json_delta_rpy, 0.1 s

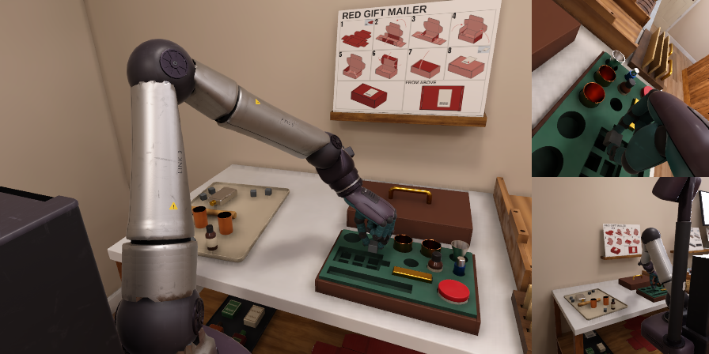R 469 -229 81, 0 1 -100, -1 -100 -1, 7, tips 15 30 124, 16 60 126, 6 45 62, -10 43 55, -22 42 50. Base. Camera -203 -313 521, 82 42 -39, 42 -90 -7

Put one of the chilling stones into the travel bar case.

{"arm": {"grip": 0.00}}
